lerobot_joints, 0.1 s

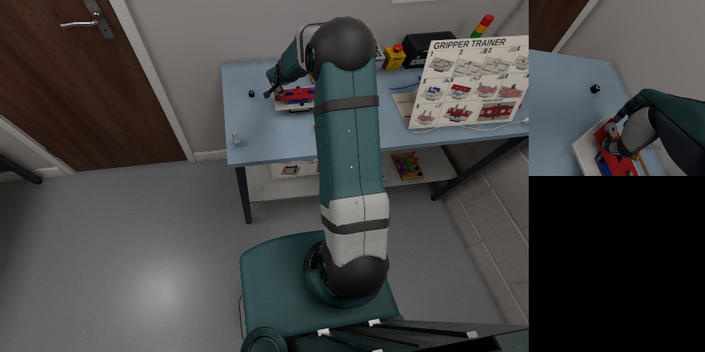R joints 0 44 92 2 -21, 726 -1 88, 11 -22 -97, 96 29 5, 20, tips 15 22 124, 16 71 125, 6 43 74. Torso joints 597. Base. Camera 5 163 751, 48 -8 -87, -15 -99 0
{"j1.pos": 0.3, "j2.pos": 44.4, "j3.pos": 91.5, "j4.pos": 2.3, "j5.pos": -21.4, "grip.pos": 21, "thumb_x.pos": 14.9, "thumb_y.pos": 22.3, "thumb_z.pos": 124.0, "index_x.pos": 15.5, "index_y.pos": 71.0, "index_z.pos": 125.2, "middle_x.pos": 6.4, "middle_y.pos": 43.2, "middle_z.pos": 74.0, "t1.pos": 596.9, "forward.pos": 0.0, "left.pos": 0.0, "turn_left.pos": 0.0}

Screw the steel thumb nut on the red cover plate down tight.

{"j1.pos": -0.6, "j2.pos": 43.8, "j3.pos": 95.1, "j4.pos": -4.7, "j5.pos": -35.4, "grip.pos": 21, "thumb_x.pos": 14.3, "thumb_y.pos": 22.2, "thumb_z.pos": 124.0, "index_x.pos": 15.5, "index_y.pos": 70.7, "index_z.pos": 125.2, "middle_x.pos": 6.3, "middle_y.pos": 43.1, "middle_z.pos": 73.4, "t1.pos": 596.9, "forward.pos": -0.1, "left.pos": 0.0, "turn_left.pos": 0.0}
